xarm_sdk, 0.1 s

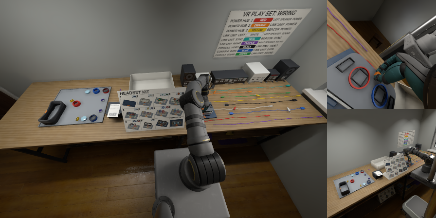R 460 -181 861, 0 0 -100, -100 -2 0, 7, tips 13 29 105, 17 48 106, 4 49 105. Base. Head -5 55. Camera 12 152 1538, 57 -5 -82, -9 -100 0
arm.set_servo_cartesian([460.4, -180.8, 860.9, 179.9, -0.3, -88.9])
arm.set_gripper_position(73)
arm.move_thumb(13.0, 28.9, 105.0)
arm.move_index(16.7, 48.1, 105.9)
arm.move_middle(4.2, 48.8, 104.9)
base.move(0.0, 0.0, 0.0)
head.move(-5.1, 55.0)

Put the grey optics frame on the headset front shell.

arm.set_servo_cartesian([460.4, -181.5, 858.5, 180.0, -0.3, -88.9])
arm.set_gripper_position(0)
arm.move_thumb(14.8, 46.9, 98.7)
arm.move_index(16.5, 34.8, 100.8)
arm.move_middle(4.3, 44.5, 102.6)
base.move(0.0, -0.1, 0.0)
